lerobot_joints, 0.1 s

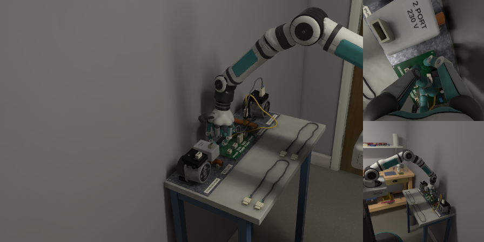R joints 0 60 76 20 44 63, 705 61 50, 3 24 -97, 22 -95 -23, 39, tips 0 28 100, 13 -5 147, 16 22 108, -16 22 108, -13 -4 146. Torso joints 805. Base. Camera -16 1241 1010, 52 -68 -52, -82 -56 -9
{"j1.pos": 0.1, "j2.pos": 59.5, "j3.pos": 76.2, "j4.pos": 20.3, "j5.pos": 44.1, "j6.pos": 62.7, "grip.pos": 25, "thumb_x.pos": 0.0, "thumb_y.pos": 28.1, "thumb_z.pos": 99.9, "index_x.pos": 13.4, "index_y.pos": -4.5, "index_z.pos": 146.8, "middle_x.pos": 16.0, "middle_y.pos": 21.9, "middle_z.pos": 108.2, "ring_x.pos": -16.0, "ring_y.pos": 22.2, "ring_z.pos": 108.3, "little_x.pos": -13.2, "little_y.pos": -4.5, "little_z.pos": 146.4, "t1.pos": 805.5, "forward.pos": 0.0, "left.pos": 0.0, "turn_left.pos": 0.0}

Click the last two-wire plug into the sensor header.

{"j1.pos": 0.4, "j2.pos": 59.4, "j3.pos": 75.6, "j4.pos": 19.7, "j5.pos": 44.7, "j6.pos": 54.7, "grip.pos": 25, "thumb_x.pos": 0.0, "thumb_y.pos": 27.9, "thumb_z.pos": 99.9, "index_x.pos": 13.8, "index_y.pos": -4.0, "index_z.pos": 147.0, "middle_x.pos": 16.1, "middle_y.pos": 21.8, "middle_z.pos": 108.8, "ring_x.pos": -16.0, "ring_y.pos": 21.9, "ring_z.pos": 108.9, "little_x.pos": -13.4, "little_y.pos": -4.5, "little_z.pos": 146.3, "t1.pos": 805.5, "forward.pos": -0.2, "left.pos": 0.0, "turn_left.pos": 0.0}
